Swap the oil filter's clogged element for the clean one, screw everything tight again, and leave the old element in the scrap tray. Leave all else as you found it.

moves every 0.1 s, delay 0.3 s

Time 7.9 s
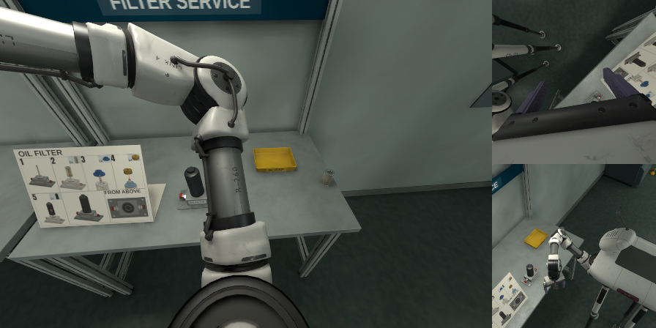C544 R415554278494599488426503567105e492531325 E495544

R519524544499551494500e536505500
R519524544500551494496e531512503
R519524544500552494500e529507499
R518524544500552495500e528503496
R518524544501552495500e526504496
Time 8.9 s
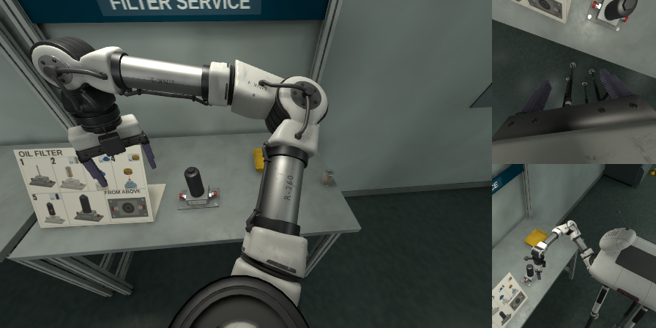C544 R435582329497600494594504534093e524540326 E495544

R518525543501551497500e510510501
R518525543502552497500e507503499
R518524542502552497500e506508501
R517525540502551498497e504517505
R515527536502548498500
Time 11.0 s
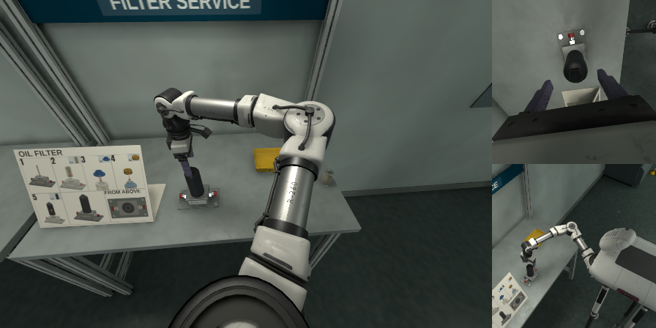C544 R449617366500600500514500401085e531552328 E495544

R500525500
R500518500500501500500
R500511500500501500500
R500506500
R500503500
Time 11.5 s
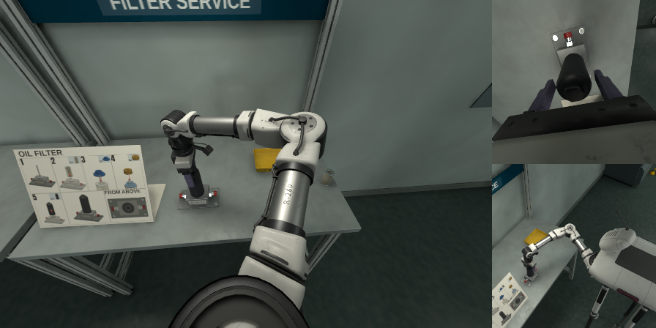C544 R448631365500600500509500400074e531558330 E495544

hold
hold
R500500500500500500460
R500500500500500500460
R500500500500500500460
R500500500500500500460
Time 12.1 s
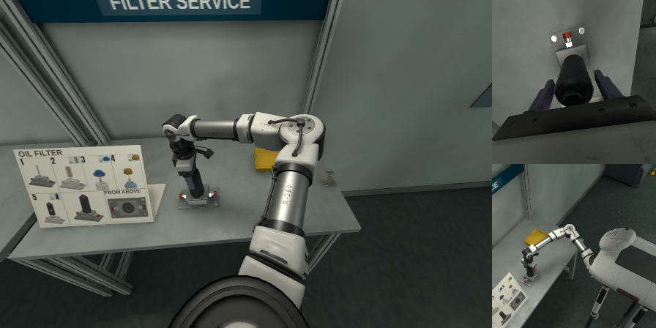C544 R448633365500600500509500400074e530559330 E495544

R500500500500500500490
R500500500500500500490
R500500500500500500490
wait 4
R500500500499484500500
R500500500499466500500
R500500500499452500500
R500500500499443500500e503512501
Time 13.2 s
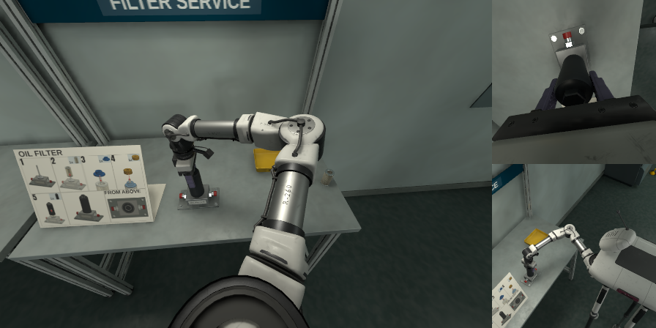C544 R448633365500600500511500401057e531559330 E495544

R500500500498440500500
R500500500498440500500
R500500501498441500500
R500500501498441499500
R500500501498440499500
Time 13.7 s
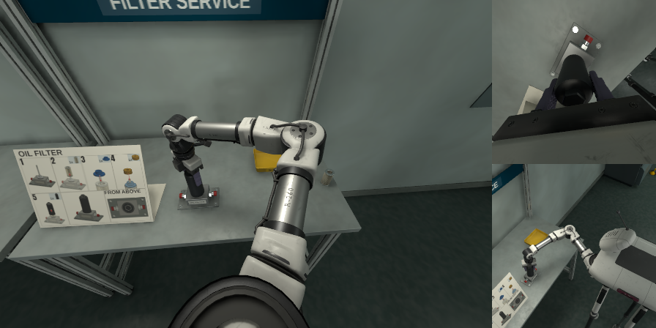C544 R448633365500600501588501452057e532563331 E495544

R499500501498440499500
R499500501498440499500
R499500501499440499500
R499500501499441499500
R499500501499441499500
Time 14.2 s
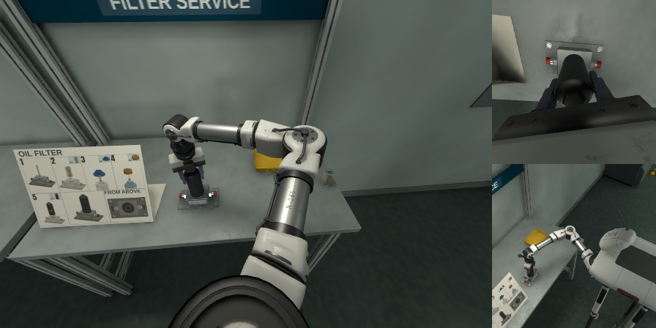C544 R449632365499600500574500567057e533567331 E495544

R498500500499440499500
R498500500499440499500
R498500500499440499500
R498500500499440499500
R498500499499440499500
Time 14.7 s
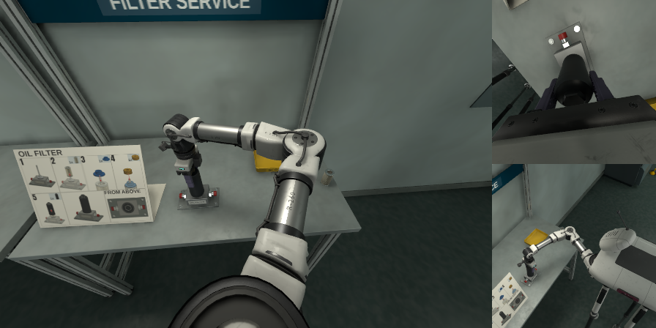C544 R449632366499600501473499596057e533569331 E495544

R498500499499440499500e499507501
R499500499499440499500
R499500499499441499500
R499500499499441499500
R499500499499441499500
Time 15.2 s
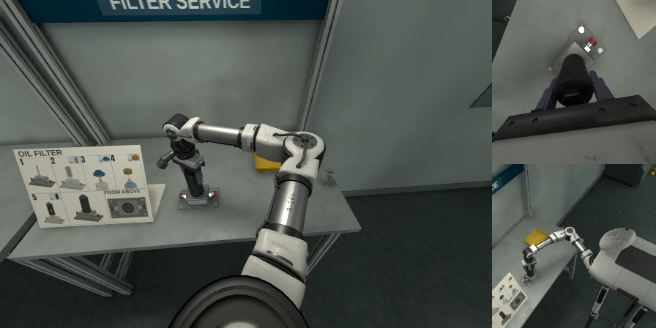C544 R449632366499600501404499529057e533572331 E495544

R499500499499448499500
R499500499499459499500
R500500499499476499500
hold
hold
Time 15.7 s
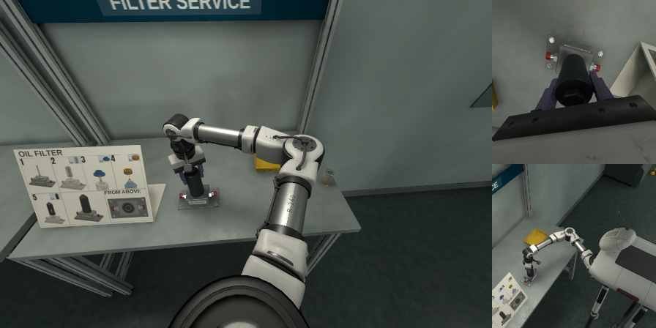C544 R448632366499600501430500429057e533572331 E495544

hold
R500501499499500499511
hold
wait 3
R500500500
R500499500500509499500
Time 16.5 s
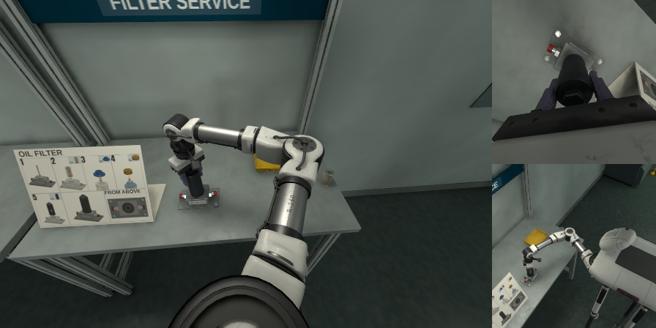C544 R448632366499600501436500424059e533573331 E495544

R500499500500525500500
R500500500500540500500
R500500500501551500500
R500500500501557499500e500500500
R501500500500560499500
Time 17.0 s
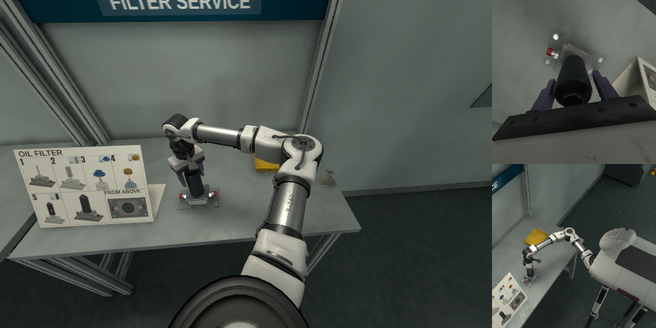C544 R449632365499600500419499442068e533572331 E495544

R500500500500560500500
R500500500501559500500
R500500500501559500500
R500500500501560500500
R500500500501560500500
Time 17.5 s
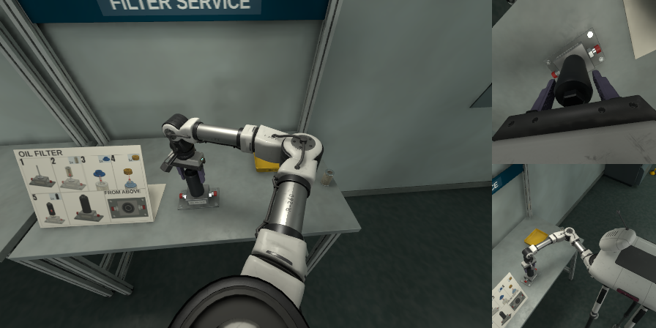C544 R448632365500600500410500544068e532571331 E495544

R500500500501559500500
R500500500500559500500
R500500500500560500500
R500500500501560499500
R500500500501559499500
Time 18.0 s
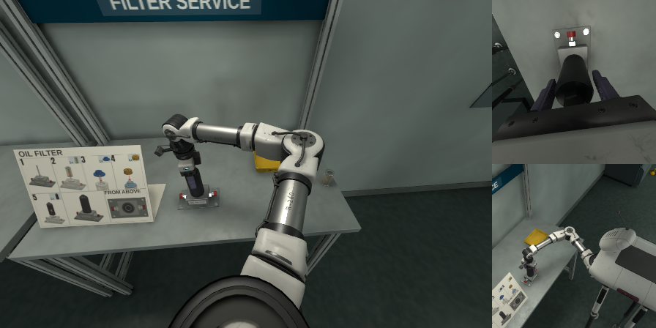C544 R449633365500600500510500599068e532568331 E495544

R500500500501559500500e499497500
R501500501501560500500
R501500500501560500500
R500500500500560500500
R500500500500559500500
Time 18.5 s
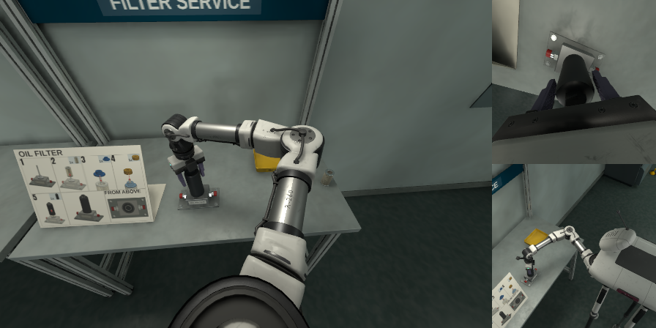C544 R449633365500600500594500534068e532566331 E495544

R500500500501559500500
R500500500501559499500e500494499
R500499500500560500500
R500500500500555500500
R500500500500547500500
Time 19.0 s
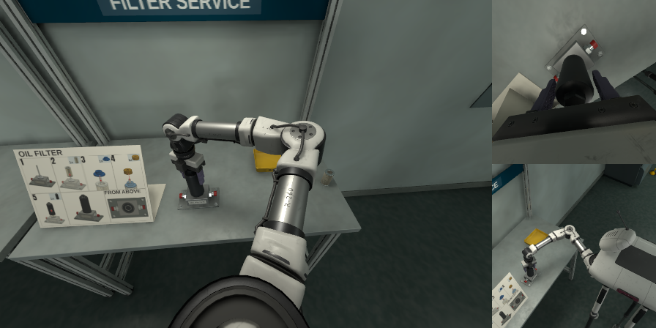C544 R449633365500600500580500439068e531562330 E495544

R500500500500533500460
R500500500500516500460
R500500500500504500460
hold
R500500500500499500460
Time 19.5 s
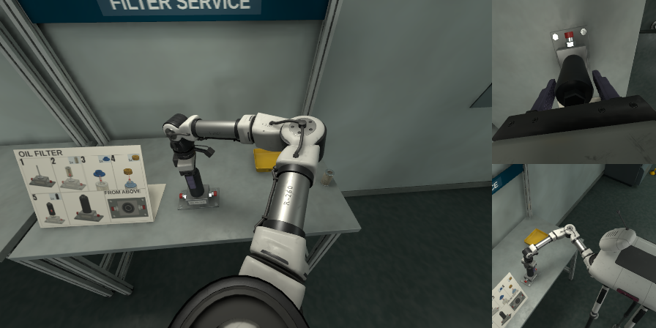C544 R449633365499600500509500400068e531559330 E495544

R500500500500500500490
R500500500500491500490
R500500500499475500490
R500500500499460500500
R500500500499448500500
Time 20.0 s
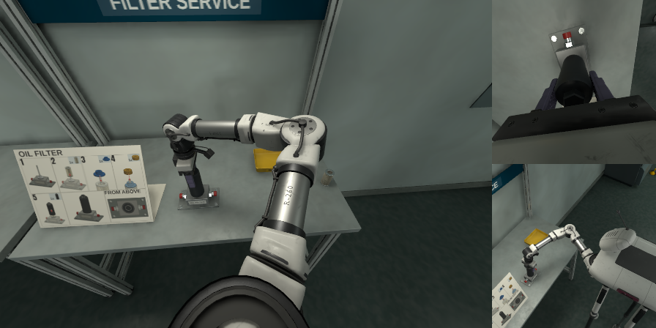C544 R449633365499600500513500401057e531559330 E495544

R500500500499442500500e500511502
R500500500499441500500
R500500500499441499500
R500500500499440499500
R500500500499440499500
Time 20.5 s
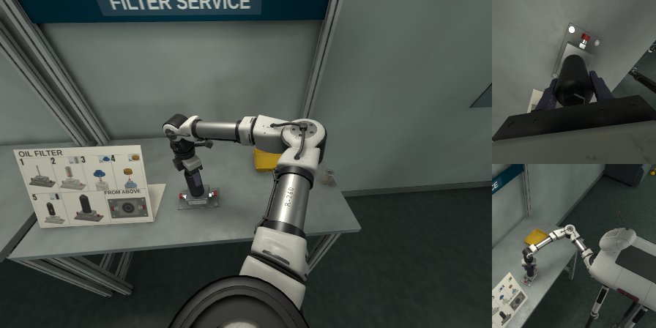C544 R449632365499600501588501452057e532563330 E495544

R500500500498441499500
R500500500498441499500
R500500500499440499500
R500500500499440499500
R500500500499440499500
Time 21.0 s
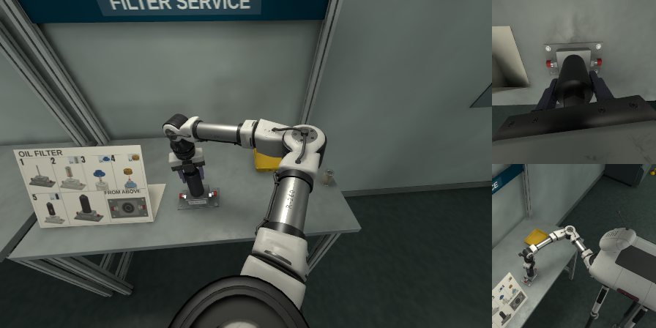C544 R449632366499600500588500548057e533566331 E495544

R500500500499440499500e499506501
R500500500499440499500
R500500500499441499500
R500500500499441499500
R500500500499440499500
